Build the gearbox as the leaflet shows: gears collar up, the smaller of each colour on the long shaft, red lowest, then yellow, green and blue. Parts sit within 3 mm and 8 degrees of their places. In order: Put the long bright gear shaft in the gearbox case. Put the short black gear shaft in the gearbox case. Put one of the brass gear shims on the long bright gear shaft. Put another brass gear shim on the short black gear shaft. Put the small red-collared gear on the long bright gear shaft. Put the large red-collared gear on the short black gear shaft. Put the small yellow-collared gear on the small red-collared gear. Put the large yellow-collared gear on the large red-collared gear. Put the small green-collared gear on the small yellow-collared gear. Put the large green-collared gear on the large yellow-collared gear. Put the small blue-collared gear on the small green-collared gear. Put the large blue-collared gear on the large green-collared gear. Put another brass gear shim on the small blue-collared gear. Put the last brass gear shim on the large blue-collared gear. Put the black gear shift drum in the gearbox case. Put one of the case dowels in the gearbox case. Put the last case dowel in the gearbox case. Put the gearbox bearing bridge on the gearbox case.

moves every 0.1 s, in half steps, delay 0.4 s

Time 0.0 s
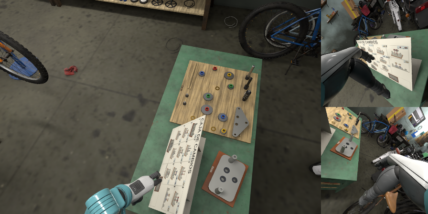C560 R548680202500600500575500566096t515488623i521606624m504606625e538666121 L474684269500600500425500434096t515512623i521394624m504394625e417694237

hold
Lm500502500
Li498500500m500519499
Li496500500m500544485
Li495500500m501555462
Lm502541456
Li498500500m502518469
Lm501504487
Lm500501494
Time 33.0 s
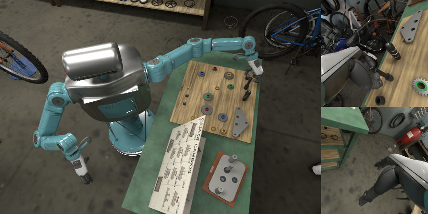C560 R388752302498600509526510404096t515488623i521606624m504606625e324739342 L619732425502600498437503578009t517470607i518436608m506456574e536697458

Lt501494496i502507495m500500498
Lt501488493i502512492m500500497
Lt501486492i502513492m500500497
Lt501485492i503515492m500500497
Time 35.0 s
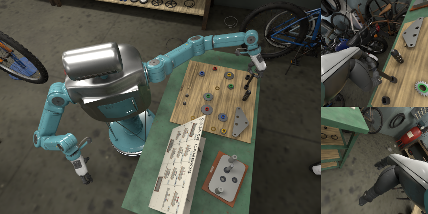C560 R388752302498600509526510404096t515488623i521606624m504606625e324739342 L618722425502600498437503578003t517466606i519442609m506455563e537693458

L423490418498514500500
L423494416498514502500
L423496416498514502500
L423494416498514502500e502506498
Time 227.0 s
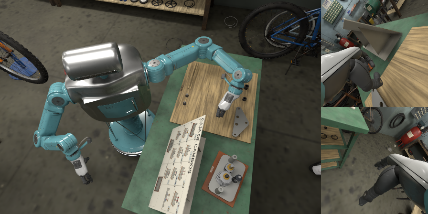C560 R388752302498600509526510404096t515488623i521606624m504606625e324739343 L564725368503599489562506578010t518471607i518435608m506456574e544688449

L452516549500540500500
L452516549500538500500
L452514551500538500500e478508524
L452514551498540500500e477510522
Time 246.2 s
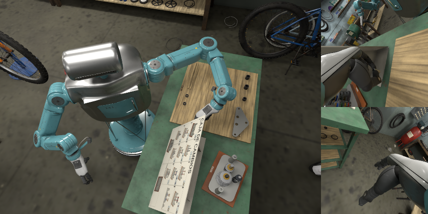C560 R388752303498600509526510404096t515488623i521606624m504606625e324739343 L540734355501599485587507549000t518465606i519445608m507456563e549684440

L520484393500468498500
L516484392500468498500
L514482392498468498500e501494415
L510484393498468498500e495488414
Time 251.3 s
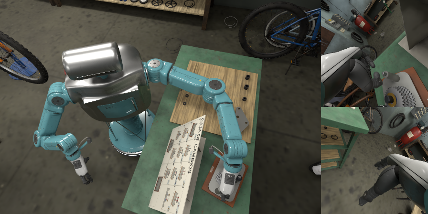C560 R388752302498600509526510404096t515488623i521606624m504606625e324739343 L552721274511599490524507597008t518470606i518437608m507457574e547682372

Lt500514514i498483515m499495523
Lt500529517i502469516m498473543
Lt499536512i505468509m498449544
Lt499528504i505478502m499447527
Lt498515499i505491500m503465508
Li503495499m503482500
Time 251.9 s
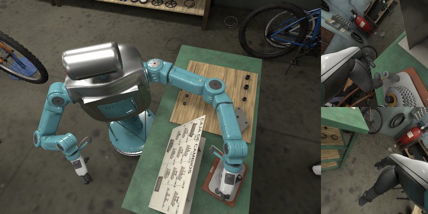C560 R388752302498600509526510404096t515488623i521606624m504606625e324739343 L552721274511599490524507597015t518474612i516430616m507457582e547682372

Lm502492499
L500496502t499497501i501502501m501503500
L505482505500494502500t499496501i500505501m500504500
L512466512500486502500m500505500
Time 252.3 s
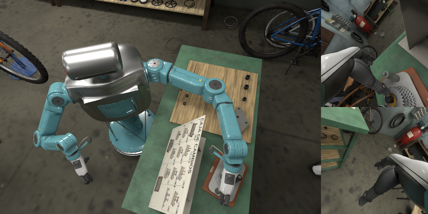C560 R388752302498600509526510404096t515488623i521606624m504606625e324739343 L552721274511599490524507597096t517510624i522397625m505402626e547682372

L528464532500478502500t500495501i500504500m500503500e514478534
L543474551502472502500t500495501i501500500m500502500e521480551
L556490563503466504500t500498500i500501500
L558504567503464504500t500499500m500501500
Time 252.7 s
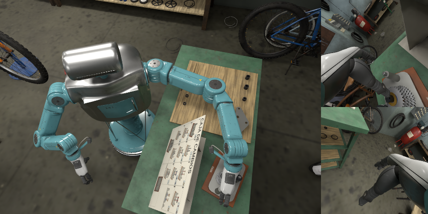C560 R388752302498600509526510404096t515488623i521606624m504606625e324739343 L552720274511599490522507597096t515509624i524398626m507399626e547681373

L559514569503464504500t500495501i500503500m500503500
L559518569503464504500t500501500i500499500m500501500
L557522569501464504500t500496500i500501500m500502500
L555522572501464504500t500502499i500499500m500499500
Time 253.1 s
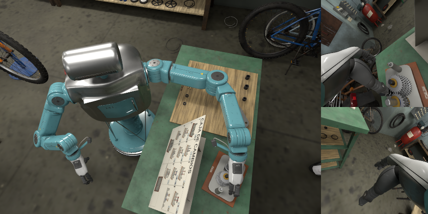C560 R388752303498600509526510404096t515488623i521606624m504606625e324739343 L561715284511599493502507600088t515504625i524401626m507401626e551678382

L551522574503464504500t500499500i500501500m500501500
L547522575503464504500t500503500i500499500m500499500
L544522576501466504500t500502500
L540522578500466502500
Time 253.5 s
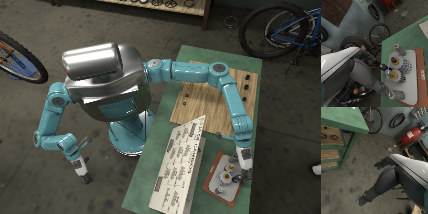C560 R388752302498600509526510404096t515488623i521606624m504606625e324739343 L573718299509600497475505597085t515502625i524402626m507403626e555680395

L536522581500464502500
L533522584501464504500
L529522584499464504500
L525522587499464504500
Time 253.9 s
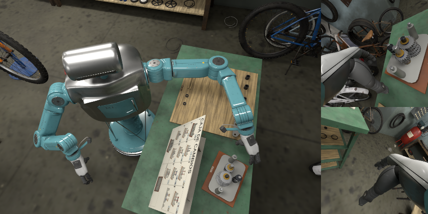C560 R388752302498600509526510404096t515488623i521606624m504606625e324739343 L584723315507600500451504587086t515504625i524402626m507403626e556682408

L523522587501464504500
L521522586501464504500
Re500498500 L521524584499466504500e483514554
L518524578498468502500
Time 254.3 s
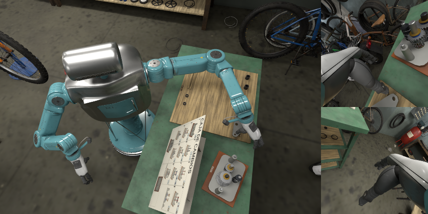C560 R388752302498600509526510404096t515488623i521606624m504606625e324739343 L591728333505600501429503571087t515504625i524402626m507402626e555685421

L516524566498472502500
L513524555500476502500
L509520539500484502500
L506516525500490502500
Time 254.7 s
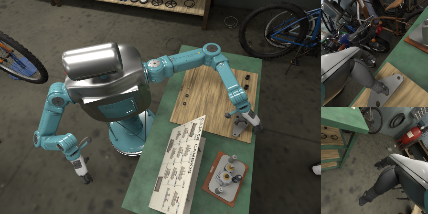C560 R388752302498600509526510404096t515488623i521606624m504606625e324739343 L595732351502600501413501550087t515504625i524402626m507402626e552687434

L504510511500494500500
L501504504
hold
L500500500
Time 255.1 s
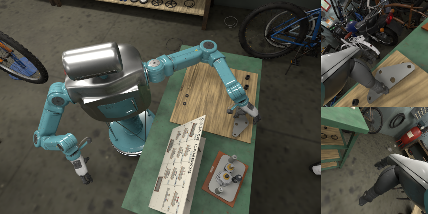C560 R388752302498600509526510404096t515488623i521606624m504606625e324739343 L598737363500600500406500534087t515504625i524402626m507402626e549688441

L500504500
L500516500
L500530500
L502540500
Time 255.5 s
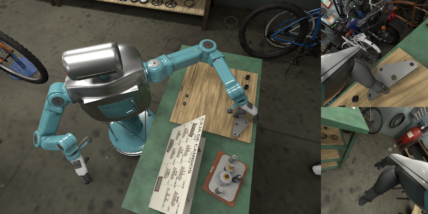C560 R388752302498600509526510404096t515488623i521606624m504606625e324739343 L598738365500600500405500531087t515504625i524402626m507402626e548688442

L502540498
L500532498
L498524500
hold
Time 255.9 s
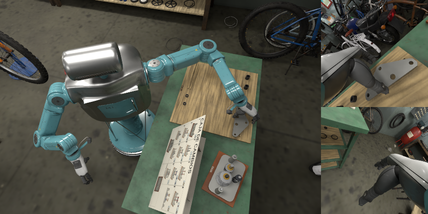C560 R388752302498600509526510404096t515488623i521606624m504606625e324739343 L598742365500600500405500531087t515504625i524402626m507402626e549688441

hold
hold
Lt500497500i500503500m500505500
hold
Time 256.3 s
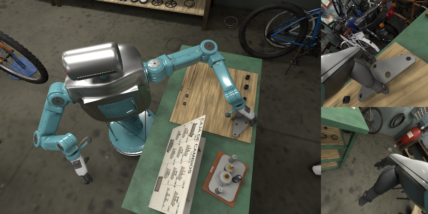C560 R388752302498600509526510404096t515488623i521606624m504606625e324739343 L598749365500600500405500531087t515504625i524402626m507402626e549688440

Li500503500
Lt500498500i500503500m500505500
Lt500498500m500505500
Lt500498500i500503500m500505500
Lt500498500m500499500
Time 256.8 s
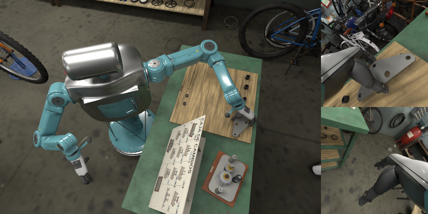C560 R388752302498600509526510404096t515488623i521606624m504606625e324739343 L598749365500600500405500531081t515502625i524404626m506406626e549688440

Lt500502500i500503500
hold
Li500503500
Lt500497500i500499500m500502500
Lt500486501i500505500m500507499
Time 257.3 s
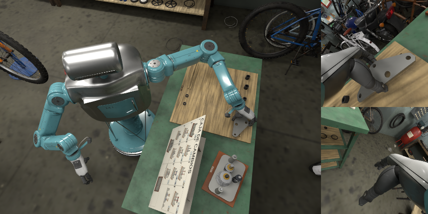C560 R388752302498600509526510404096t515488623i521606624m504606625e324739343 L598749365500600500405500531076t516500625i524409626m506409626e549688440

Lt501476500i499510500m500512498
Lt501474499i499512500m500512498
L502498500t501474499i499513500m500514499
L502494500
L500490500
L500488500m499514498
L500484500
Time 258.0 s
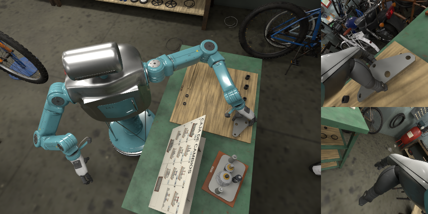C560 R388752302498600509526510404096t515488623i521606624m504606625e324739343 L598749365500600500405500531071t515497625i523411626m507411625e549688440

L500480500
L498478500e500508500
L500478500
L500484500
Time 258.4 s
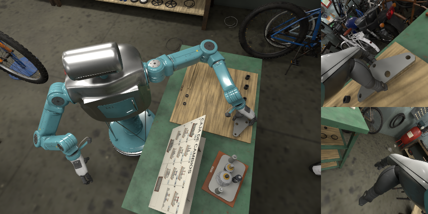C560 R388752302498600509526510404096t515488623i521606624m504606625e324739343 L599748365500600500405500531071t516497625i523411626m507411625e549688441

hold
hold
hold
L501482484500502502500
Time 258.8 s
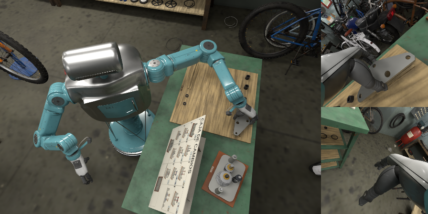C560 R388752302498600509526510404096t515488623i521606624m504606625e324739343 L599744365500600500405500531071t516497625i523411626m506411625e549688441

L500464465500504502500
L502454439500506500500
L504456418500508500500
L504458404500508500500
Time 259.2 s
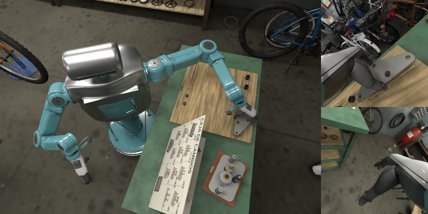C560 R388752302498600509526510404096t515488623i521606624m504606625e324739343 L599743365500600500405500531071t516497625i523411626m506411625e549688441

L501462398500508500500t499474498
L494462397500510500500
L489462398500510500500
L479462400500508498500
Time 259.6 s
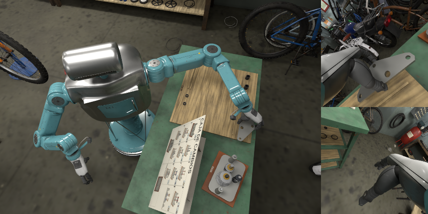C560 R388752302498600509526510404096t515488623i521606624m504606625e324739343 L599734351499600500407499536071t516497625i523411626m506411625e553687432

L469462404500510498500e500478415
L462462407498510500500e493474424
L454462410498508500500
L449464413500508500500
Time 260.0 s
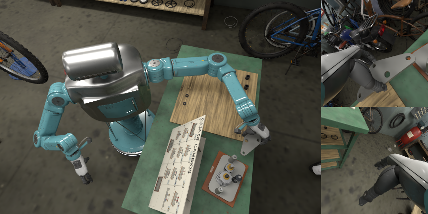C560 R388752302498600509526510404096t515488623i521606624m504606625e324739343 L598726329499600500409499542071t514497625i523411626m506411625e556683412

L445468418500510500500
L451474429500508500500t502474499
L460482444498506498500
L471494458498504500500
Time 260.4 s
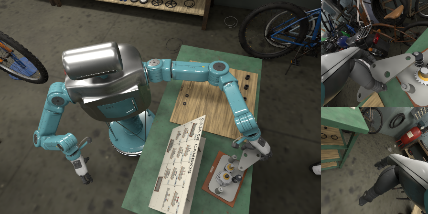C560 R388752303498600509526510404096t515488623i521606624m504606625e324739343 L589718309499600500412499548071t514497625i523411626m506411625e555679395

L481502471500504500500
L489502486500502500500
hold
hold
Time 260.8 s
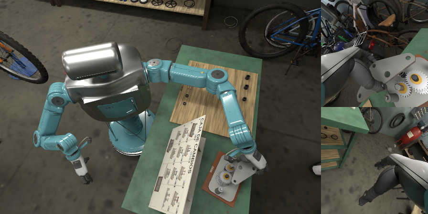C560 R388752302498600509526510404096t515488623i521606624m504606625e324739343 L579714295499600500415499553071t515497625i523411626m506411625e551676381

hold
L483506495
L466512492500498500500
L459518489e497498494
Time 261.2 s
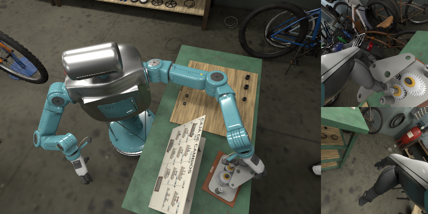C560 R388752302498600509526510404096t515488623i521606624m504606625e324739343 L577714292499600500416499554071t515497625i523411626m506411625e549676378

L462522490
L477522494
L492520499
L500512502
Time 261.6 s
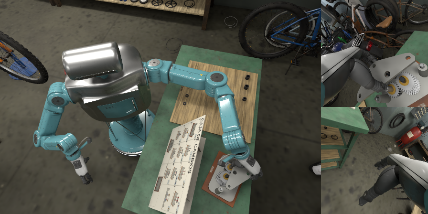C560 R388752302498600509526510404096t515488623i521606624m504606625e324739343 L573716291499600500415499553071t515497625i523411626m506411625e549676378

hold
hold
hold
L500500500
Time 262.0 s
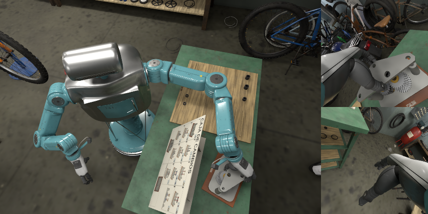C560 R388752302498600509526510404096t515488623i521606624m504606625e324739342 L568721290499600500415499553071t515497625i523411626m506411625e549677377

L500506500
L498510500
L498510500
L500510500
L500510500
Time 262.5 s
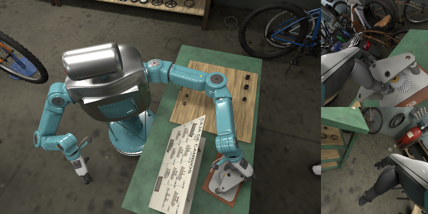C560 R388752302498600509526510404096t515488623i521606624m504606625e324739342 L569721290499600500415499553071t515497625i523411626m506411625e549677377

L500510500
L500510500
L500510500
L500510500
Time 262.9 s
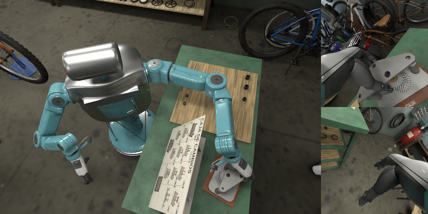C560 R388752302498600509526510404096t515488623i521606624m504606625e324739342 L568724290499600500415499553071t515497625i523411626m506411625e549678377

L498510500
L498510500
L500510500
L500506500
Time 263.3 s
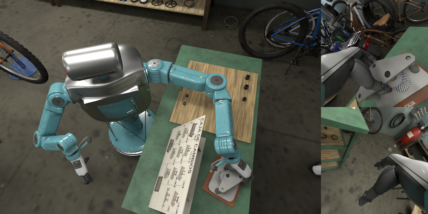C560 R388752302498600509526510404096t515488623i521606624m504606625e324739342 L568726290499600500415499553071t515497625i523411626m506411625e549679377

L500502500
hold
hold
L500500500t500484500i500507500m500508499
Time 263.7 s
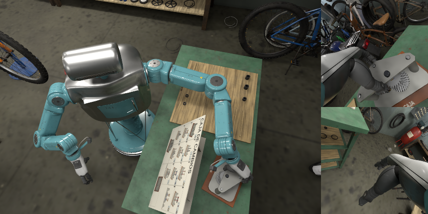C560 R388752302498600509526510404096t515488623i521606624m504606625e324739342 L568729290499600500415499553071t515497625i523411626m506411625e550680377

Lt500497500i500501500m500501500
Lt500501500i500499500m500499500
Lt500501500i500499500m500499500
Lt500502500i500498500m500498500
Lt500502500i500497500m500498500
Lt500503500i500497500m500497500
Lt500502500i500496500m500495500
hold
Li500498500
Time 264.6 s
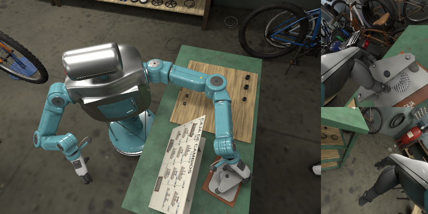C560 R388752302498600509526510404096t515488623i521606624m504606625e324739342 L568729290499600500415499553076t515500625i523409626m506409625e550681377

Li500499500
hold
L500496500
L500484500
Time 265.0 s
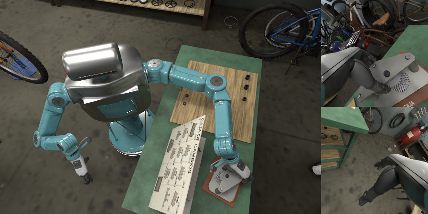C560 R388752302498600509526510404096t515488623i521606624m504606625e324739342 L568729290499600500415499553084t515503625i523404626m506404625e550681377

L500468500
L500454500
L500444500
L500442500e495474497
L500448500e495476495
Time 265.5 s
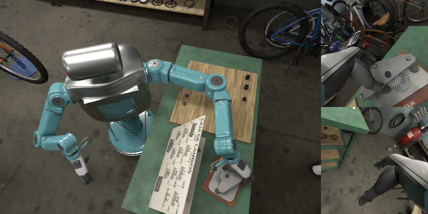C560 R388752302498600509526510404096t515488623i521606624m504606625e324739342 L568726290499600500415499553084t515503625i524404626m506404625e550680377

L500458500e495482497
L500470500e497490494
Le498492498
hold
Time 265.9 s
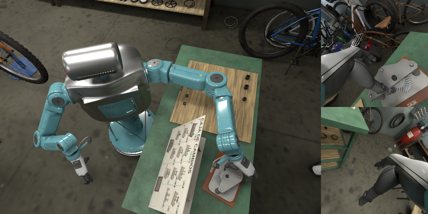C560 R388752302498600509526510404096t515488623i521606624m504606625e324739343 L568715290499600500415499553084t515503625i524404626m506404625e549676377

hold
hold
hold
hold
